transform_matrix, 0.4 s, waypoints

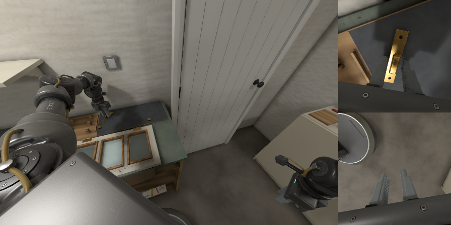R 405 -280 110, 0 0 -100, 92 -39 0, 22. L 427 740 34, 0 0 -100, 28 -96 0, 28. Base. Head 29 43. Camera 123 39 620, 64 35 -68, 48 -88 0
right matrix: 0.393 0.919 0.002 0.405 0.919 -0.393 0.000 -0.280 0.001 0.002 -1.000 0.110; gripper: 0.022
left matrix: 0.961 0.276 -0.001 0.427 0.276 -0.961 -0.002 0.740 -0.002 0.001 -1.000 0.034; gripper: 0.028
base: 0.000 0.000 0.000
head: 0.500 0.750

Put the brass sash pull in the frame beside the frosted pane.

right matrix: 0.393 0.919 0.001 0.405 0.919 -0.393 -0.001 -0.280 0.000 0.001 -1.000 0.111
left matrix: 0.963 0.268 -0.002 0.427 0.268 -0.963 -0.002 0.741 -0.002 0.001 -1.000 0.034; gripper: 0.000
